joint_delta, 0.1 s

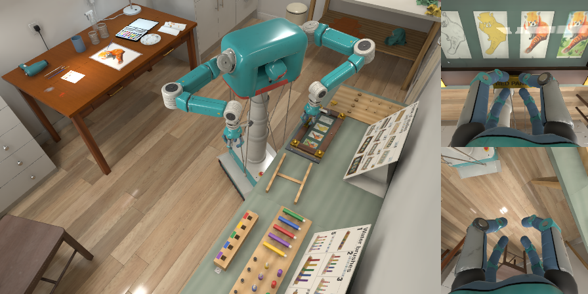R joints 44 86 -39 121 91 -91 98, 368 -394 161, -1 -1 -100, 60 -80 0, 36, tips 0 -25 123, 25 0 123, 0 25 123, -25 0 123. L joints 91 38 -98 114 -94 64 76, 357 90 64, -1 -2 -100, 95 -30 -1, 26, tips 0 19 122, 21 0 122, 0 -20 122, -20 0 122. Torso joints 464. Base. Camera 1181 -839 1246, -58 27 -77, 47 88 -4

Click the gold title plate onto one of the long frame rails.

R500500500500500500500501t500500500i500500500m500500500r500500499 L497499497499495498501485t500495498i491500496m500509496r509500496 B500500500
